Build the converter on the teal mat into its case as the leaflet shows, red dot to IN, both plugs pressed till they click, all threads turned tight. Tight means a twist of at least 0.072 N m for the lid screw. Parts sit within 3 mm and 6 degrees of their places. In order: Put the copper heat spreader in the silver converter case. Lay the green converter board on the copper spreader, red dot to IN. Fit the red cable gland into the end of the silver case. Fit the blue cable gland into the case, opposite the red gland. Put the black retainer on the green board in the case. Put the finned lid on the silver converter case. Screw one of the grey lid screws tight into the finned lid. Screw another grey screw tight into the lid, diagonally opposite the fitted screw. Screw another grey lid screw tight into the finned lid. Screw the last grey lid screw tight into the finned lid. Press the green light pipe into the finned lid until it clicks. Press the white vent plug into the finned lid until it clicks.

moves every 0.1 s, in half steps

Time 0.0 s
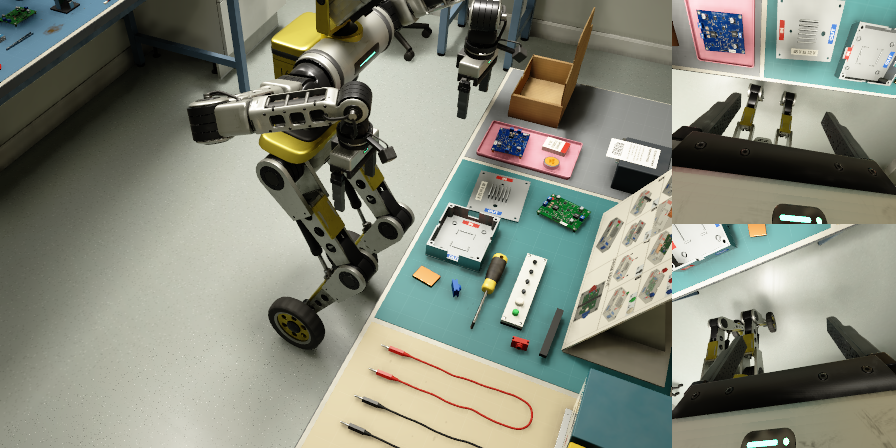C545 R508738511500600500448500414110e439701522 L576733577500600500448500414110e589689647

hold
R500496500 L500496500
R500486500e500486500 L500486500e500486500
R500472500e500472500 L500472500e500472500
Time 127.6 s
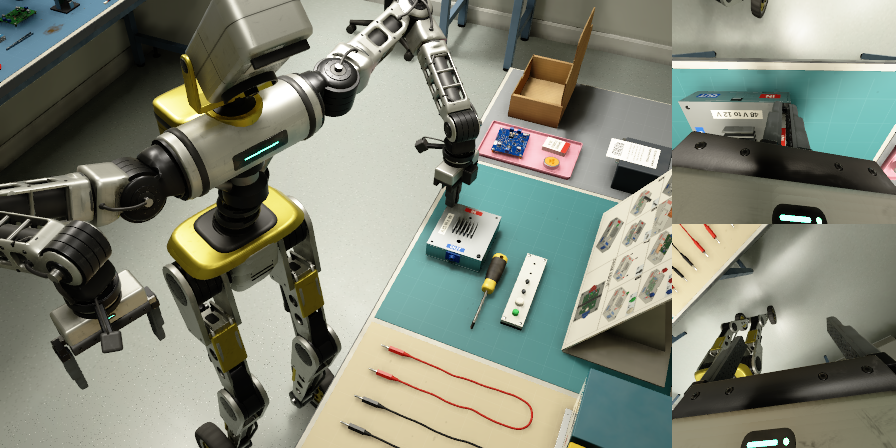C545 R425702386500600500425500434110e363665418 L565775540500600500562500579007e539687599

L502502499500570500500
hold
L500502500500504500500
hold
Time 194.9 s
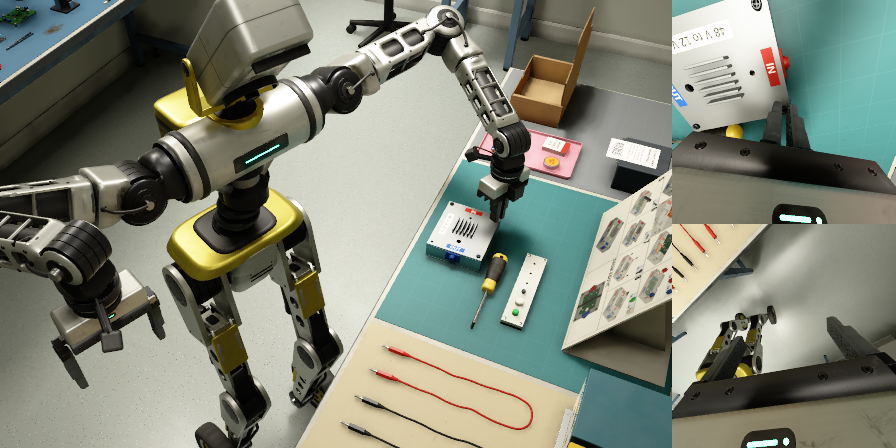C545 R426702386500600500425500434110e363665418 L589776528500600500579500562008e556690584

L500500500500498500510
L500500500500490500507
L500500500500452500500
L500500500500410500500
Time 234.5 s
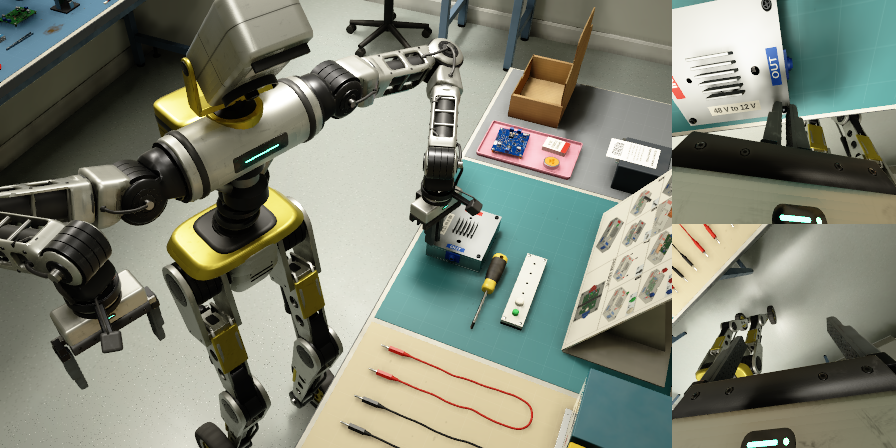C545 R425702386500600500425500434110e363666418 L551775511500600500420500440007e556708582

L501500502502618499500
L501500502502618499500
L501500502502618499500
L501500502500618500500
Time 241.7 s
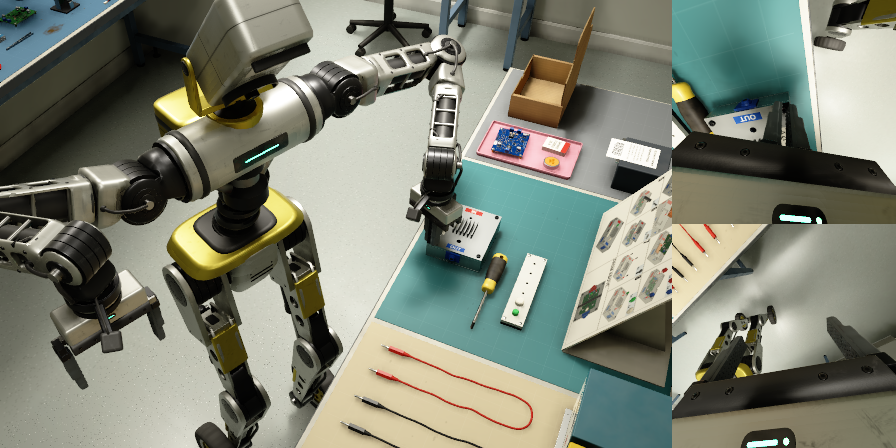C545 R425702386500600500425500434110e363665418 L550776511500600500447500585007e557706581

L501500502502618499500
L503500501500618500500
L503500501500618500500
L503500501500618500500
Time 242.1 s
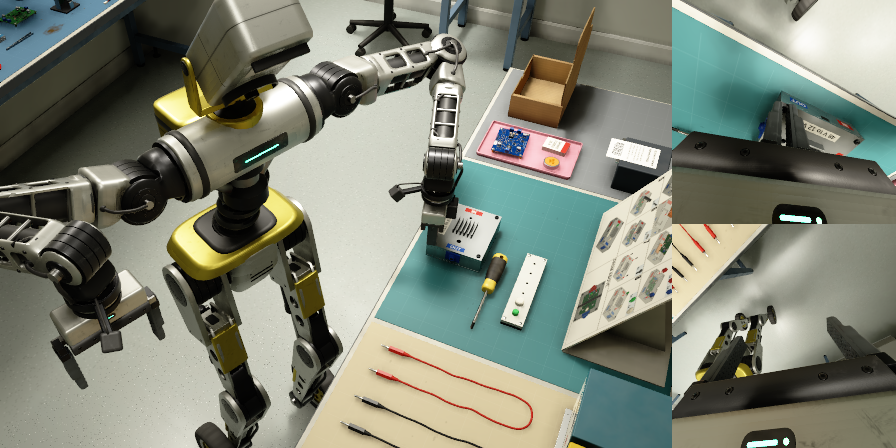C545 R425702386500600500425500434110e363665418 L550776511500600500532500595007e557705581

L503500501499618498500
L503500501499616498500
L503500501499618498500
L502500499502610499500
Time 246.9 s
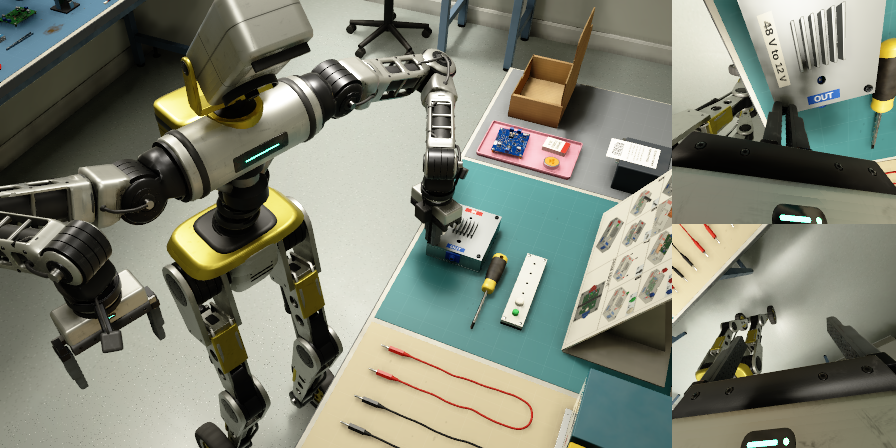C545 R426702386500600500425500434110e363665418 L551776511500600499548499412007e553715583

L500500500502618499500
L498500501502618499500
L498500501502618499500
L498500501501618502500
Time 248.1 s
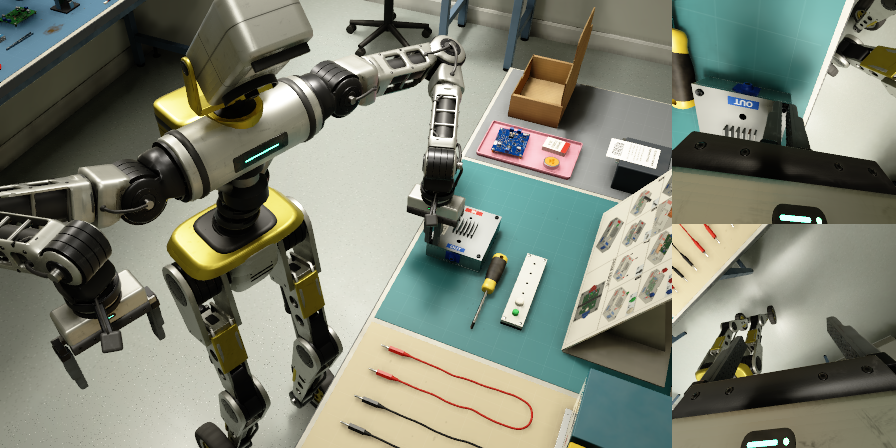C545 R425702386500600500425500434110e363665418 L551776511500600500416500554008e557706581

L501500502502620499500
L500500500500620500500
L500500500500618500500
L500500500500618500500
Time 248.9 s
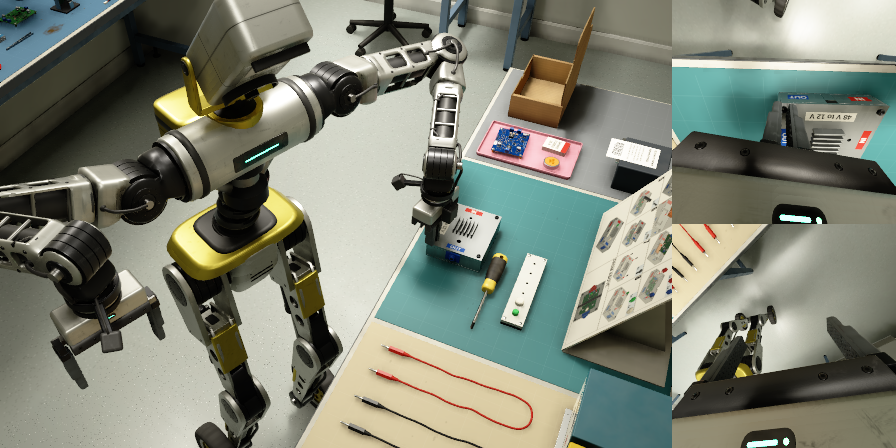C545 R425702386500600500425500434110e363665418 L551776511500600500569500572008e558704581

L502500499500618500500
L500500500500610500500
L500500500500570500500
hold
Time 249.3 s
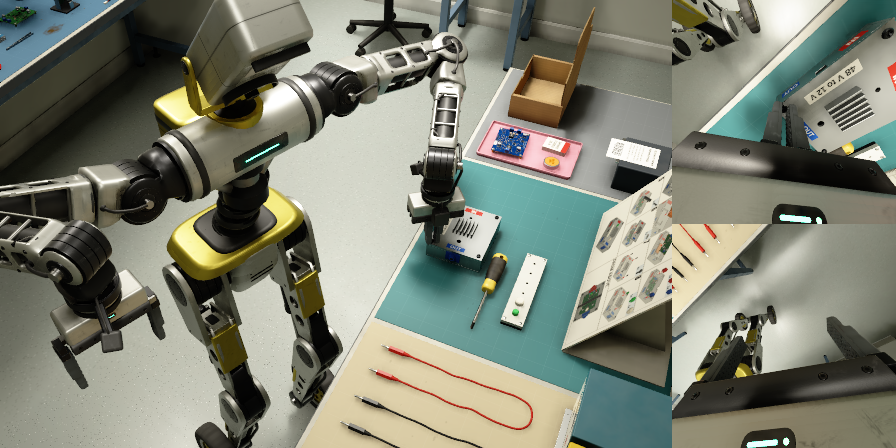C545 R426702386500600500425500434110e363665418 L551776511500600500598500517007e558704581

L500500500500504500500
hold
L500500500500500500510
L500500500500500500508
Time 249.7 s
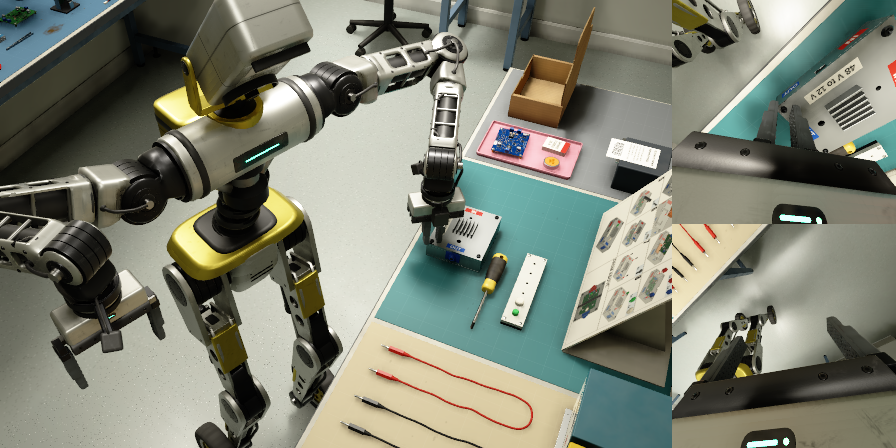C545 R426702386500600500425500434110e363665418 L551776511500600500599500517016e558704581

L500500500500490500500
L500500500499450498500
L500500500499406498500
L500500500500386500500
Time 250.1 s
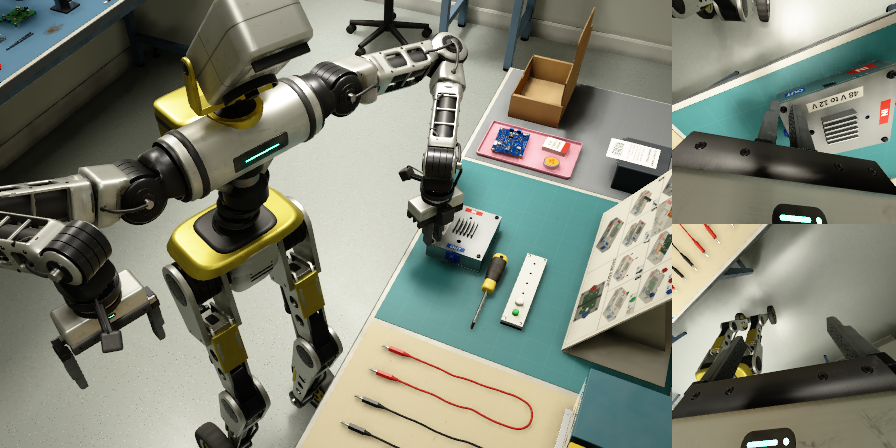C545 R425702386500600500425500434110e363665418 L551776511501600500586499551015e558704581

L500500500500382500500
L500500500500382500500
L500500500498382501500
L500500500498382501500
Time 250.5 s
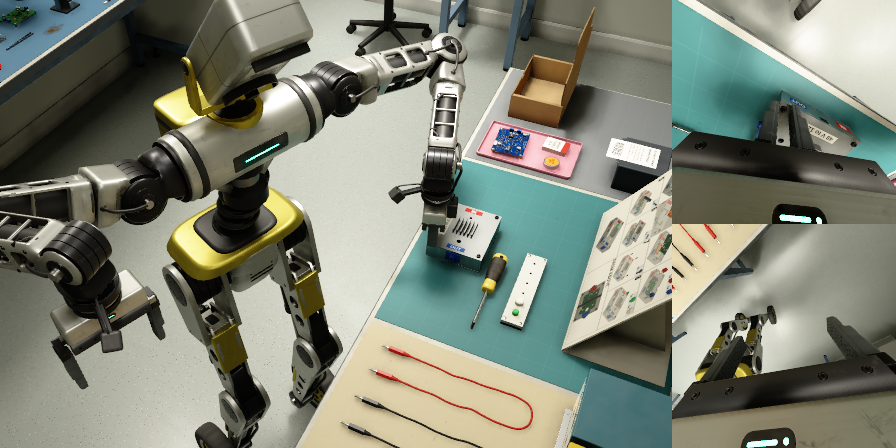C545 R425702386500600500425500434110e363665418 L551776511501600500505500600015e558704581

L500500500500380500500
L500500500500380500500
L500500500500382500500
L500500500498382501500e495510503
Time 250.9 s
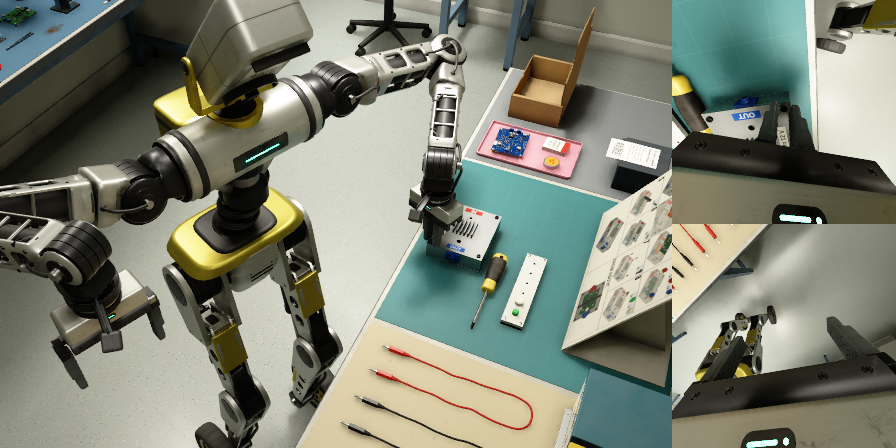C545 R425702386500600500425500434110e363665418 L551776511501600500426500567015e557705581

L500500500498382501500
L500500500500382500500
L500500500500382500500
L500500500500382500500
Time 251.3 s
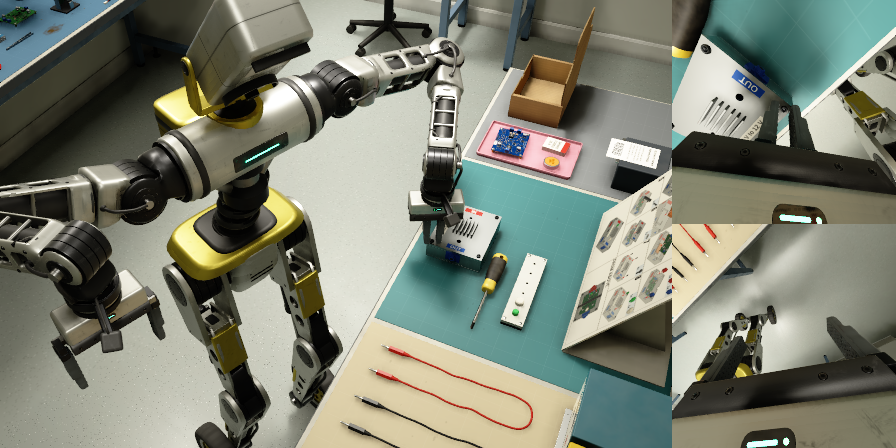C545 R426702386500600500425500434110e363665418 L551776511501600500401501486015e556707582

L500500500500390500500
L500500500500430500500
L500500500500474500500
L500500500
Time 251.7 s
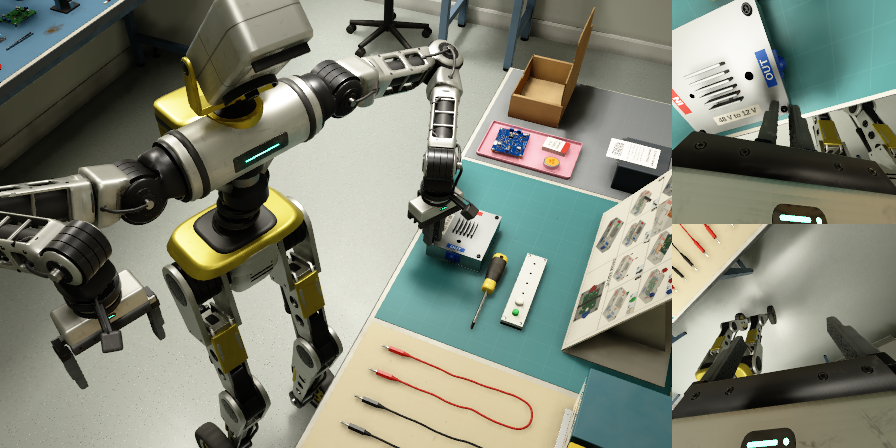C545 R425702386500600500425500434110e363665418 L551776511501600500416501446015e556709582

hold
L500500500500500500485
L500500500500502500500
L500500500500510500500
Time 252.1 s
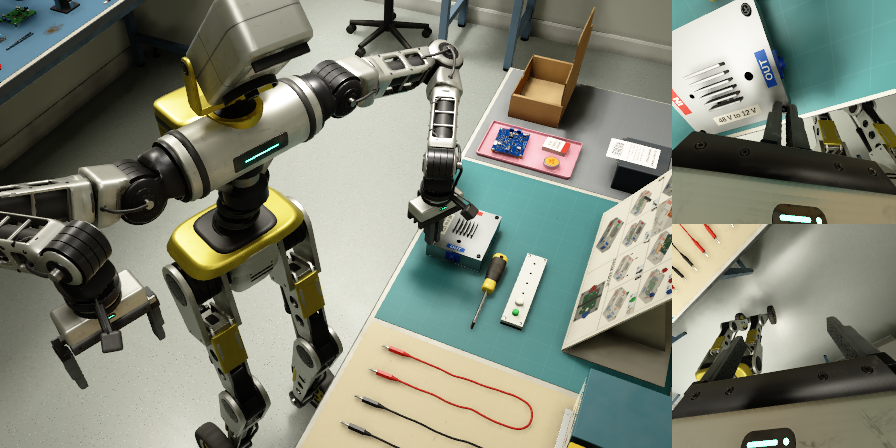C545 R425702386500600500425500434110e363665418 L551776511501600500415501447007e556709582

L500500500500550500500
L500500500500592500500
L500500500500614500500
L500500500500618500500
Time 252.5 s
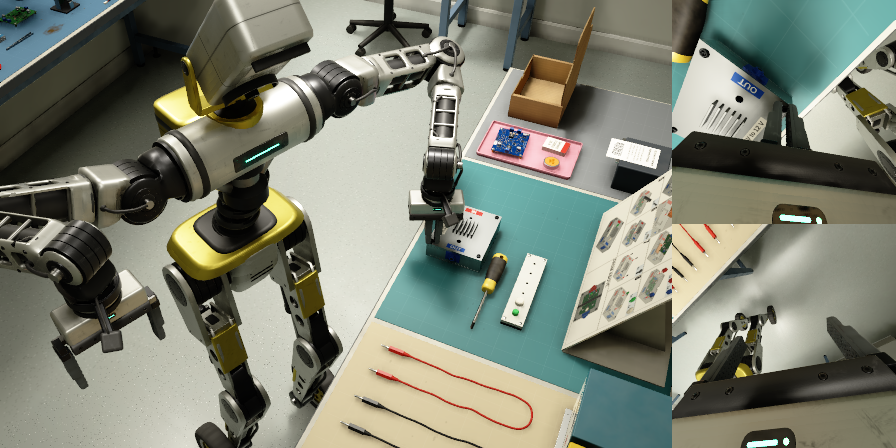C545 R426702386500600500425500434110e363665418 L551776511500600500401500512007e557707581

L500500500502618499500
L500500500502618499500
L500500500500618500500
L500500500500618500500
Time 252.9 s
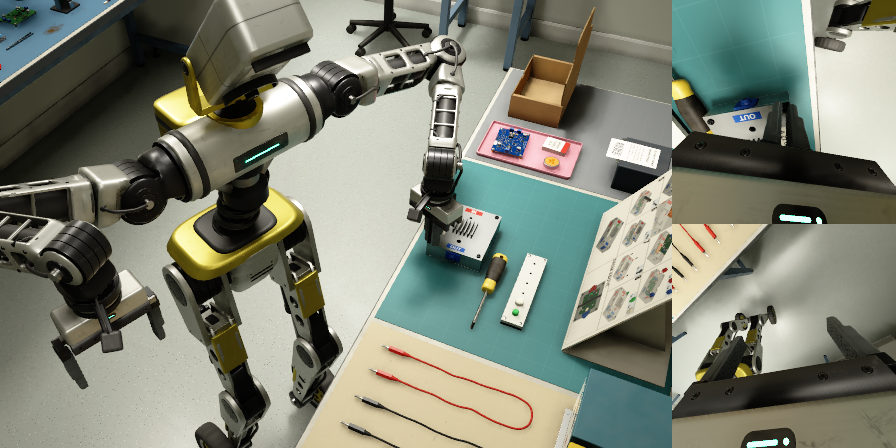C545 R425702386500600500425500434110e363665418 L551776511500600500445500584007e557706581

L500500500500618500500
L500500500500618500500
L500500500500618500500
L500500500500618500500
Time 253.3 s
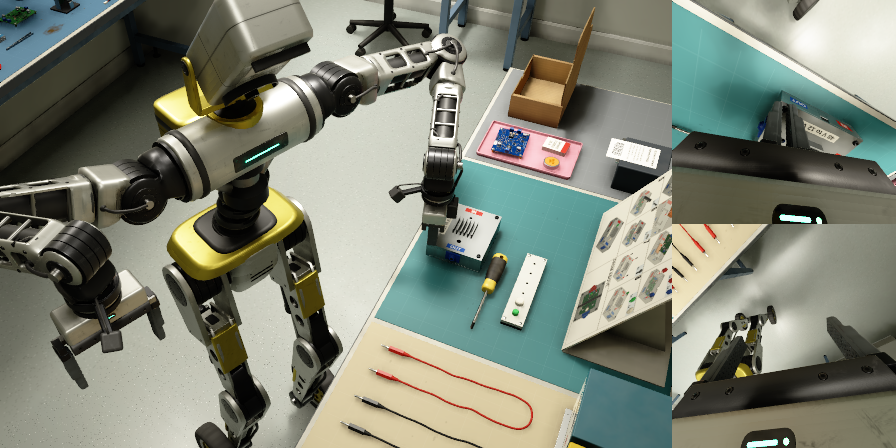C545 R425702386500600500425500434110e363665418 L551776511500600500529500596008e557705581

L500500500500618500500
L500500500500618500500
L501500502502618499500
L501500502502610499500
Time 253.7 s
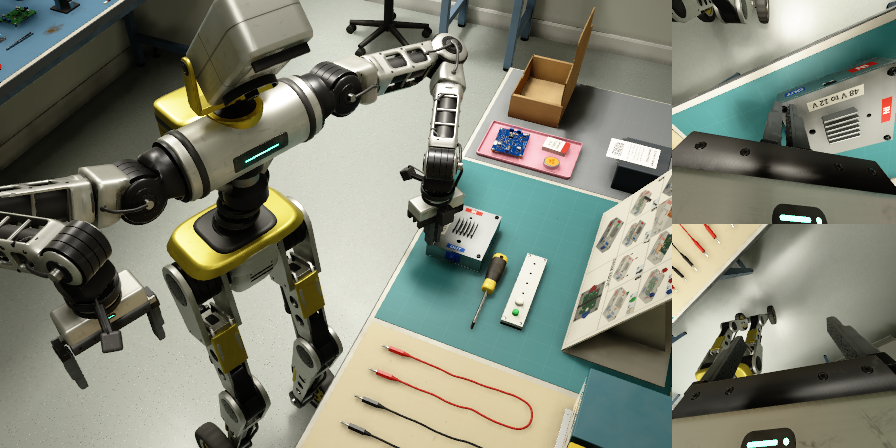C545 R425702386500600500425500434110e363665418 L551776511500600500592500539008e558704581

L500500500500570500500
hold
hold
hold
L500500500500500500510
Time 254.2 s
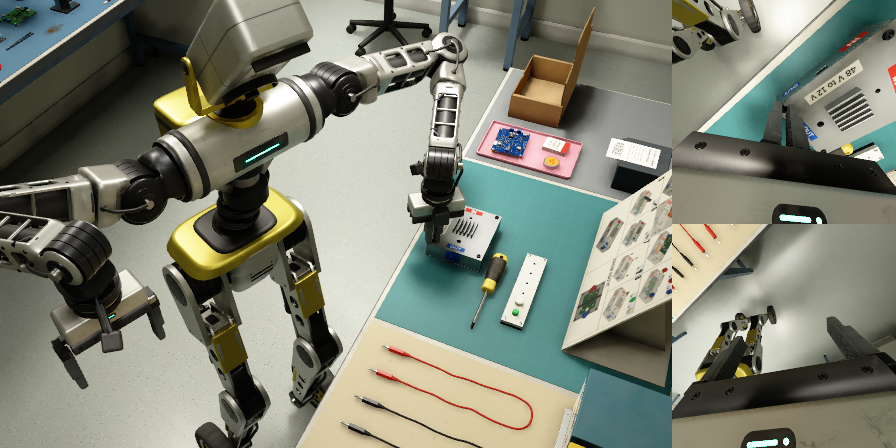C545 R426702386500600500425500434110e363665418 L551776511500600500598500520007e558704581

L500500500500500500508
hold
hold
hold
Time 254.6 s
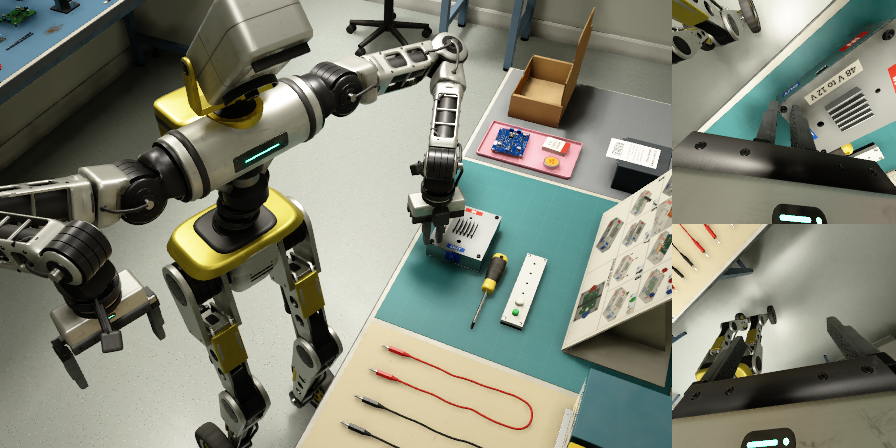C545 R425702386500600500425500434110e363665418 L551776511500600500598500520016e558704581

hold
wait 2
L500492500
L503482496500498500500
L515474484499488498500
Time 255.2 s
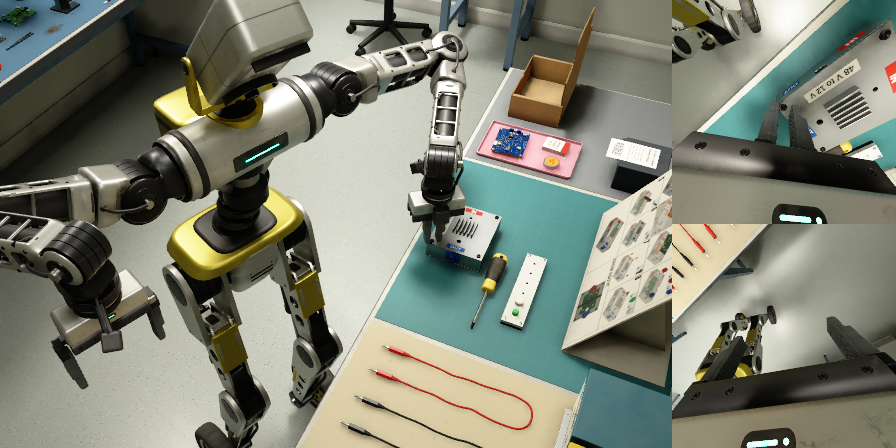C545 R425702386500600500425500434110e363665418 L551774510500600500598500520015e558703581

L529472468500470500508
L547476446500442500500
L558484432500416500500
L564490425500404500500
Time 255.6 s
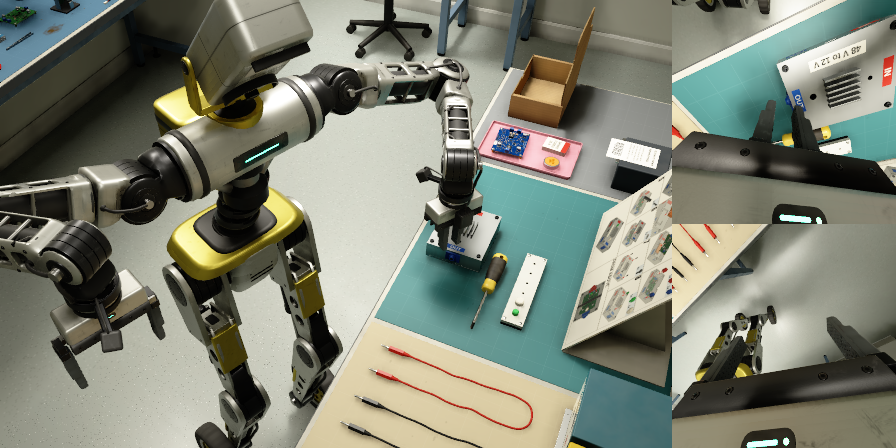C545 R426702386500600500425500434110e363665418 L560769500500600500582500558023e560718572

L564496422500402500500
L564500422500404500500e514544411
L565504424500404500500e519518415
L567506423499402498500e517508416
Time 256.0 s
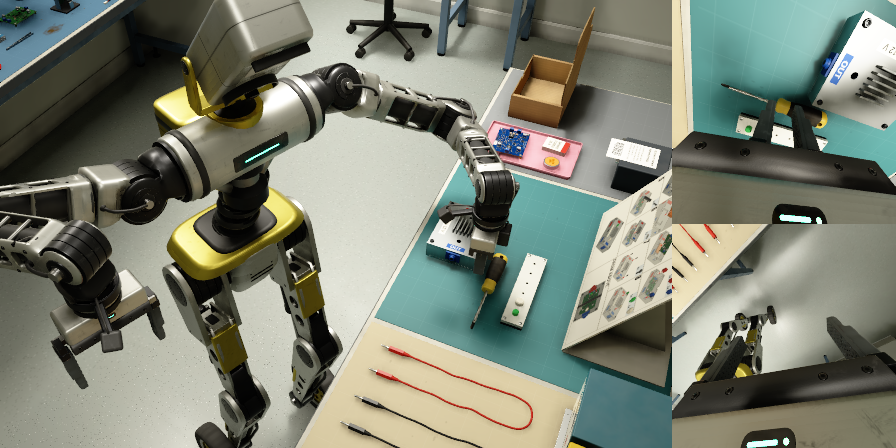C545 R426702386500600500425500434110e363665418 L574768483499600500523500597023e563728553

L565510424499404498500
L560518431499410498500
L552524442499418498500
L536526460499440498500
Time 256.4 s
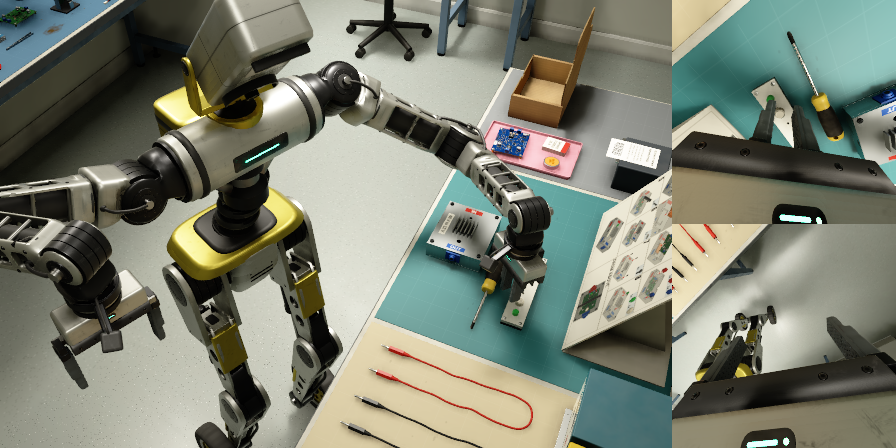C545 R426702386500600500425500434110e363665418 L587772468499600500457500590023e563731535

L519522480499464498500
L508514494499484498500
hold
hold
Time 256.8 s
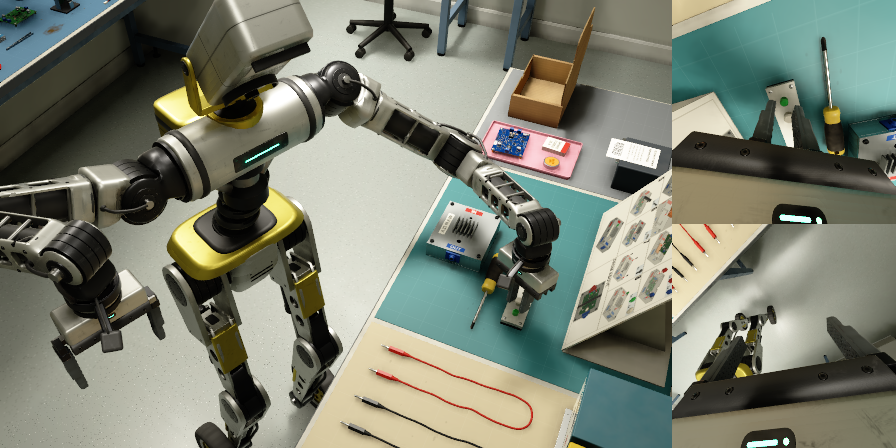C545 R425702386500600500425500434110e363665418 L589775465500600500442500582023e562732531

hold
L501514502
L501526502
L500530500
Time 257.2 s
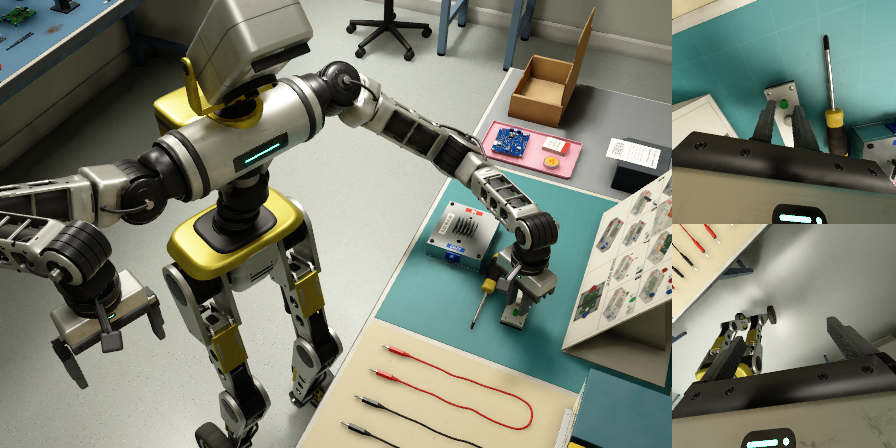C545 R425702386500600500425500434110e363665418 L589778465500600500443500582023e562733532

L500528500
L500520500
L500510500
L500504500
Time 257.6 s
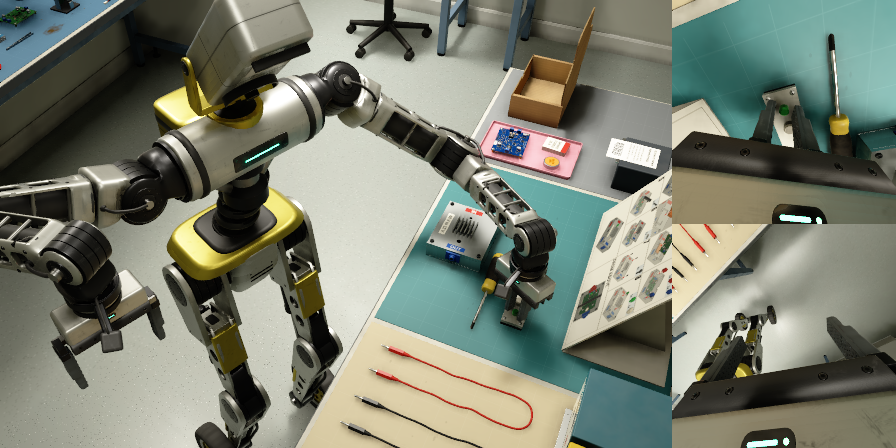C545 R426702386500600500425500434110e363665418 L589782465500600500443500582023e561734532

hold
hold
L500500500500500500477
hold
hold
